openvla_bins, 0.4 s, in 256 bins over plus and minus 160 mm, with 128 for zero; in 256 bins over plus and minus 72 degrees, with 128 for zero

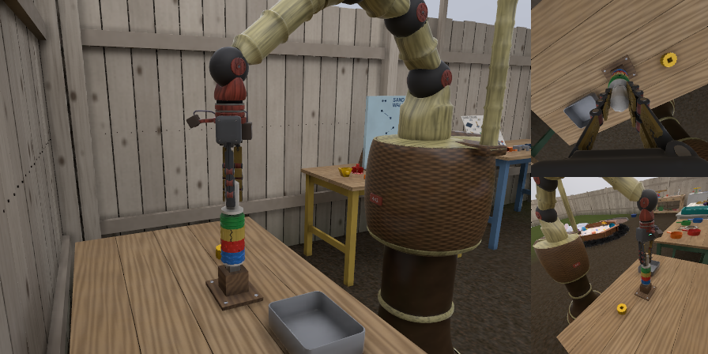R -76 41 852, 0 97 23, 2 -23 97, 29. Camera 474, 0 -97 -22

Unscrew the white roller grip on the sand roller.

128 128 128 128 96 121 82
